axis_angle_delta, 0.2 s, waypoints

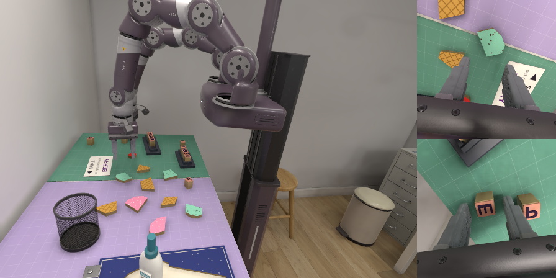R 488 -236 923, -1 1 -100, 11 99 0, 49. L 419 115 986, 0 0 -100, 96 30 0, 49. Base. Camera 196 852 1392, -10 -91 -39, -99 6 11

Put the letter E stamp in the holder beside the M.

right position: 0.0 0.0 0.0; gripper: 0.9
